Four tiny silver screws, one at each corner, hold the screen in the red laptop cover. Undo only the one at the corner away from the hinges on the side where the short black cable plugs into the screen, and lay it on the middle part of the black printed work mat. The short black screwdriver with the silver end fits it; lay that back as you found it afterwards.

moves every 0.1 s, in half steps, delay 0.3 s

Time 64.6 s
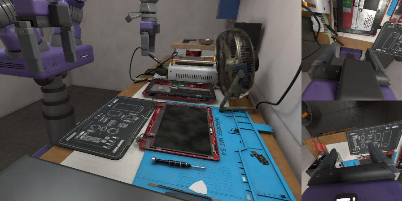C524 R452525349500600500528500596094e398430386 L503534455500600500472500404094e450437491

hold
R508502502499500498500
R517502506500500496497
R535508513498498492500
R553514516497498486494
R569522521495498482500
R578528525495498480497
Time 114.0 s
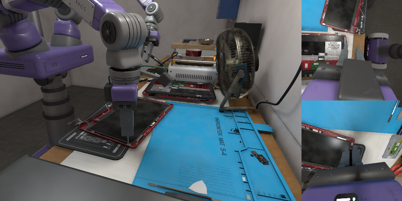C524 R493564341500600499513499401010e438481387 L497540443479582447407500536024e467456524

R498516501500388500500
R498516501500390500500
R498516501501390502500
R498516501501388502500
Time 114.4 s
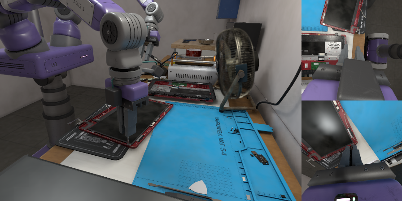C524 R493564341500600500581500441010e437481385 L497540443479582447407500536024e467456524

R498516501500388500500
R498516501500388500500
R498516501501390502500
R500516500501390502500
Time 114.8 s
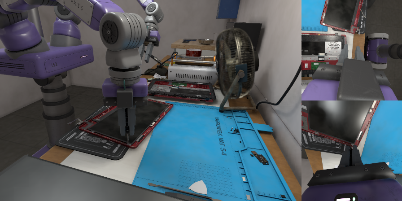C524 R493564341500600500598500518010e436480383 L497540443479582447407500536024e467456524

R500516500501388502500
R500516500501388502500
R500516500503388501500
R500516500502388499500
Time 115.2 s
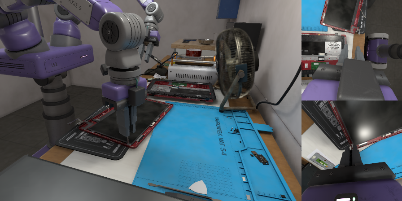C524 R493564341500600499555501584010e434480381 L497540443479582447407500536024e467456524

R500516500500390500500
R500516500500390500500
R500516500500388500500
R500516500500388500500
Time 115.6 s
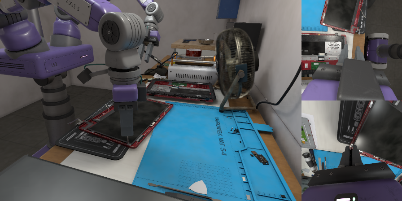C524 R493564341500600500477500597010e433481379 L497540443479582447407500536024e467456524

R501516502500388500500
R501516502501388502500
R501516502501390502500
R501516502500390500500
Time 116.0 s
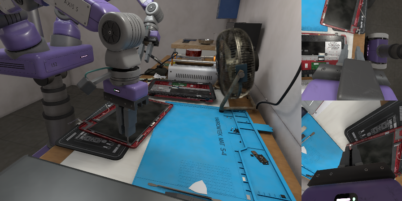C524 R493564341500600500413501550010e432482377 L497540443479582447407500536024e467456524

R501516502500390500500
R501516502502398499500
R501516502503412501500
R499516503501432502500
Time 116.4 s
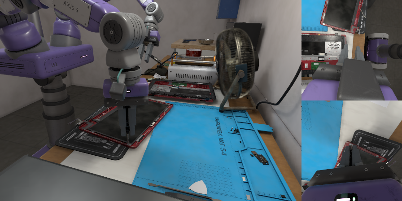C524 R493564341500600499404500472010e431483376 L497540443479582447407500536024e467456524

R499516503500454500500
R499516503502476499500
hold
R499516503501496502500
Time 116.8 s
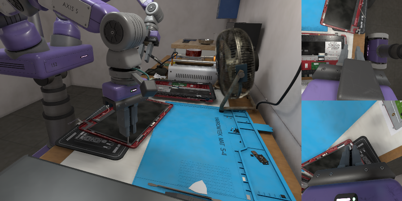C524 R493564341500600499434499425010e430484375 L497540443479582447407500536024e467456524

hold
R499514503
R498504501
R499496503500500500500
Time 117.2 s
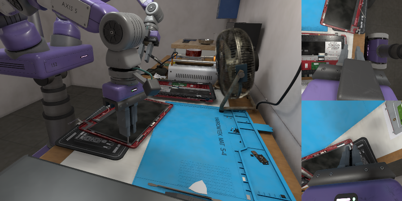C524 R493564341500600499439500421010e430484375 L497540443479582447407500536024e467456524

R500492500500514500500
R500492500500532500500
R500496500500556500500
R502498499500580500500
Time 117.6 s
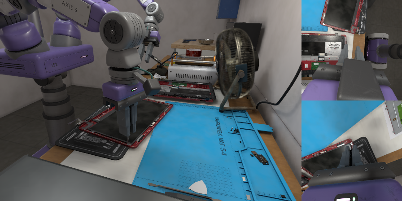C524 R493563341500600500438500422010e429483375 L497540443479582447407500536024e467456524

R500500500500598500500
R498500501500608500500
R500500500500614500500
R500500500500616500500
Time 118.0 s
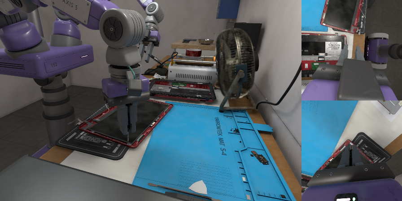C524 R493562341500600500408500460010e430482376 L497540443479582447407500536024e467456524

R498500501500616500500
R498500501500616500500
R500500500500614500500
R500500500500614500500
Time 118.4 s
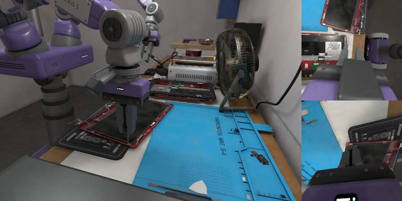C524 R493563341500600500410500543010e431481377 L497540443479582447407500536024e467456524

R500500500500616500500
R498500501500616500500
R498500501500616500500
R501500502500614500500
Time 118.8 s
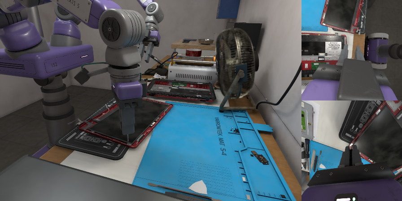C524 R493562341500600500474500597010e433480379 L497540443479582447407500536024e467456524

R501500502500614500500
R500500500500616500500
R500500500500616500500
R500500500500616500500
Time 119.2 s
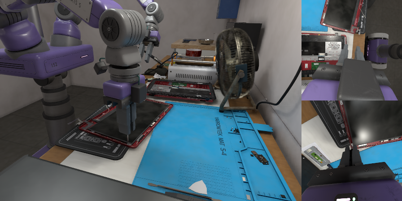C524 R493562341500600500557500582010e434479381 L497540443479582447407500536024e467456524

R501500502500614500500
R503500501500614500500
R502500499500616500500
R500500500500616500500
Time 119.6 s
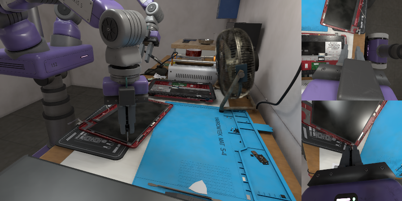C524 R493562342500600500600500510010e436479383 L497540443479582447407500536024e467456524

R500502500500616500500
R499502498500616500500
R502500499500614500500
R502500499498612501500
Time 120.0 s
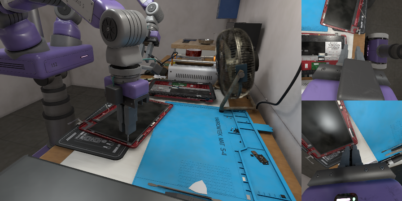C524 R493563342500600500572500431010e437479385 L497540443479582447407500536024e467456524

R500500500498604501500
R500502500500592500500
R500500500500568500500
R500500500500544500500
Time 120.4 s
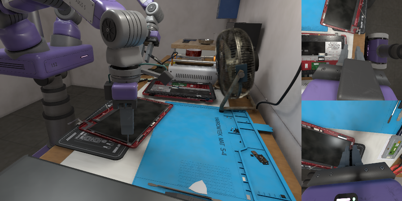C524 R493563341500600500495500400010e439480387 L497540443479582447407500536024e467456524

R499502498500522500500
R500506500500508500500
R500506500
R500506500
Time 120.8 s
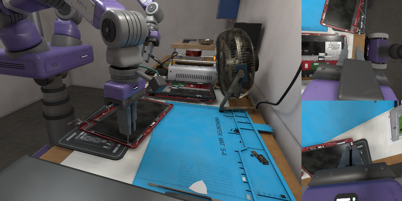C524 R493563341500600500452500412010e439481388 L497540443479582447407500536024e467456524

R500506500
hold
hold
R500510500
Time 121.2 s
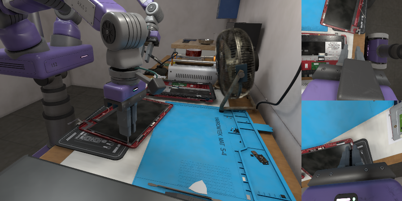C524 R493564341500600500451500413010e439481388 L497540443479582447407500536024e467456524

R500514500500498500500
R500516500500486500500
R500516500500468500500
R498516501500446500500
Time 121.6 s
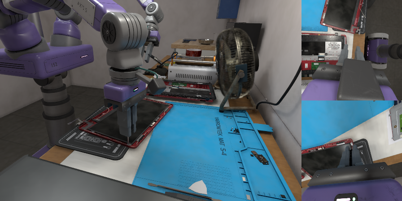C524 R493564341500600500451500413010e439482388 L497540443479582447407500536024e467456524

R498516501500424500500
R498516501501406502500
R498516501501396502500
R498516501503390501500
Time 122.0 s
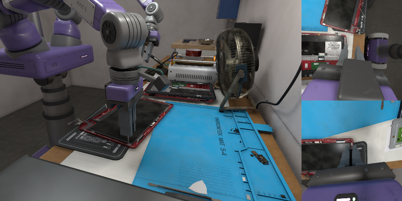C524 R493564341500600499479499402010e439481387 L497540443479582447407500536024e467456524

R498516501503390501500
R498516501501390502500
R498516501500390500500
R498516501500388500500
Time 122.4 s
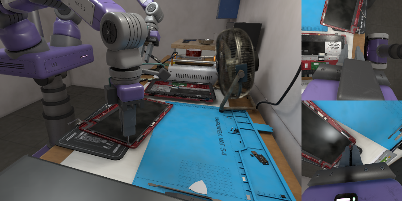C524 R493564341500600500552500415010e438481386 L497540443479582447407500536024e467456524

R498516501501388502500
R498516501501390502500
R498516501503390501500
R497516499502390499500
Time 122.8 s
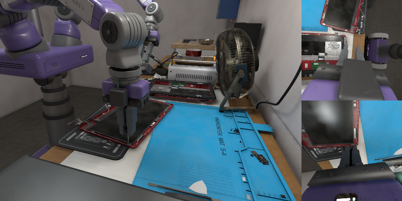C524 R493564341500600499598500479010e437480384 L497540443479582447407500536024e467456524

R498516501500390500500
R498516501500388500500
R498516501501388502500
R498516501501390502500
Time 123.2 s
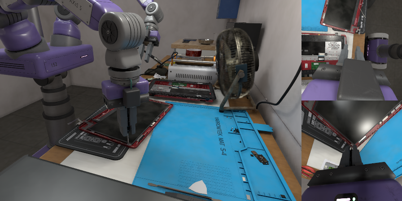C524 R493564341501600500583500555010e435480382 L497540443479582447407500536024e467456524

R498516501501390502500
R498516501501390502500
R500516500501388502500
R500516500500388500500
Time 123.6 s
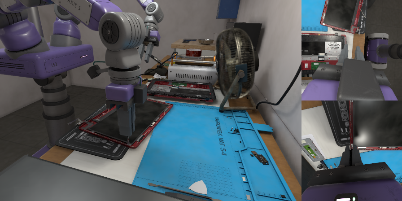C524 R493564341500600500517500598010e434480380 L497540443479582447407500536024e467456524

R500516500500390500500
R500516500500390500500
R500516500501390502500
R500516500501388502500
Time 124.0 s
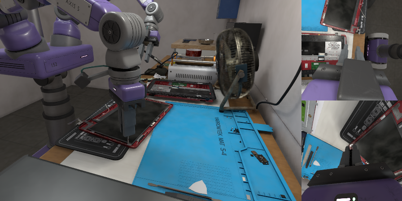C524 R493564341500600499441501580010e432481378 L497540443479582447407500536024e467456524

R498516501501388502500
R498516501502390499500
R498516501502392499500
R499516503501398502500
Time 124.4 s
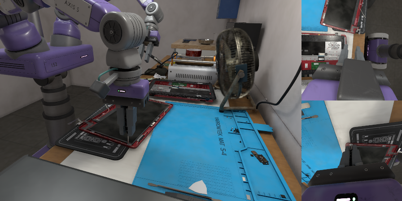C524 R493564341500600499401500512010e432482377 L497540443479582447407500536024e467456524

R499516503499412503500
R499516503501434502500
R498516501503454501500
R498516501502474499500
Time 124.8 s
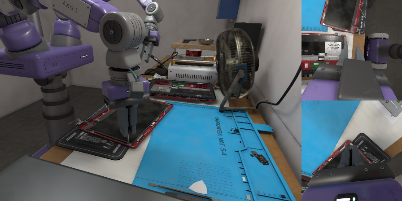C524 R493564341500600499419500441010e430483376 L497540443479582447407500536024e467456524

R498516501500490500500
hold
hold
R498506501
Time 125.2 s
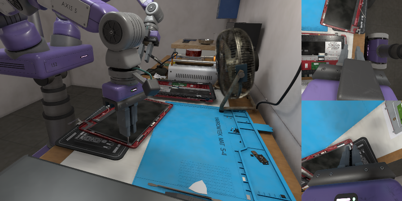C524 R493564341501600500438500421010e430483375 L497540443479582447407500536024e467456524

R498496501501500502500
R500492500501514502500
R501492502500532500500
R500496500500556500500
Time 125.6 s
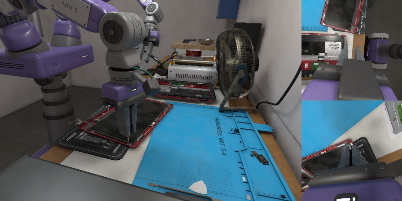C524 R493564341500600500438500421010e430483375 L497540443479582447407500536024e467456524

R499500498500580500500
R500502500500598500500
R500500500500610500500
R498498501500614500500
